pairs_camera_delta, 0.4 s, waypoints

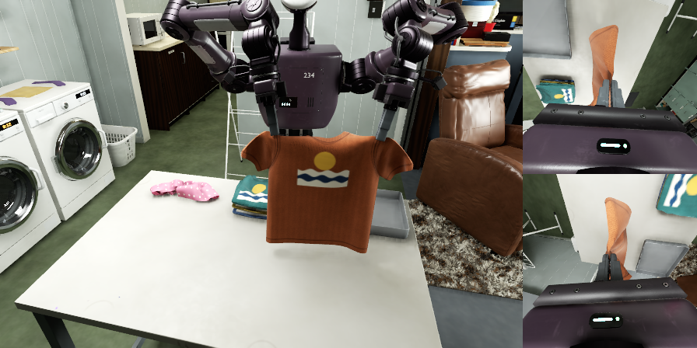R 32 -109 837, 18 95 24, 13 -27 95, 2. L 285 -92 802, -23 93 29, -14 26 -96, 3. Base. Camera 1513, -1 -86 -51

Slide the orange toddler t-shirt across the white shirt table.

R: position x=+0 y=+1 z=+0 grip=+1 | L: position x=+1 y=+0 z=+0 rotation rx=+0.3 ry=+0.3 rz=+0.5 grip=+1 | base forward=+0 left=+0 turn_left=+0.0
